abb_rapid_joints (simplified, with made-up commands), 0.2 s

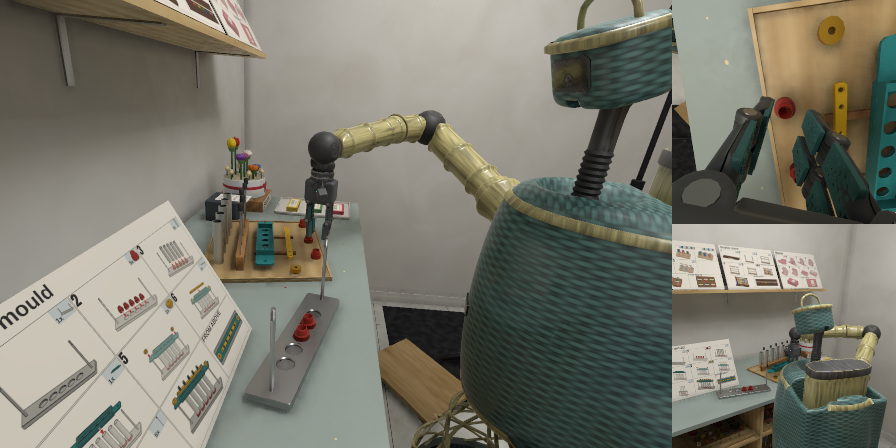R joints 124 47 68 119 112 82 -29, 615 -155 98, 1 1 -100, 100 9 1, 32. Torso joints 408. Base. Camera 282 745 474, 28 -89 -35, -94 -33 8
MoveAbsJ [124.5,47.1,67.5,119.5,111.6,82.1,-29.1], v10, fine, tool0;
g_MoveTo 32.0;
Set_torso [407.6];
Set_base [0.0,0.0,0.0];

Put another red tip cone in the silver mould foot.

MoveAbsJ [123.1,47.2,66.3,120.2,109.6,80.4,-28.6], v30, fine, tool0;
